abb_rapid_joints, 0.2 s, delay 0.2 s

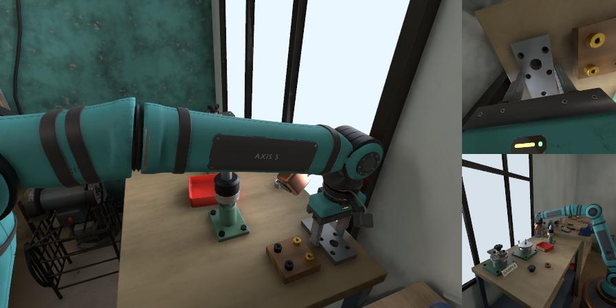R joints -23 19 84 0 77 -91, 785 308 -5, 0 0 -100, -91 -41 0, 58. Camera 602 -98 437, -9 87 -49, 100 9 -1
MoveAbsJ [-23.0,19.4,84.0,0.1,76.5,-91.4], vmax, fine, tool0;
g_MoveTo 57.6;

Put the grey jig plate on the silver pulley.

MoveAbsJ [-23.8,18.6,82.8,-0.2,78.1,-88.1], vmax, fine, tool0;
g_MoveTo 47.6;
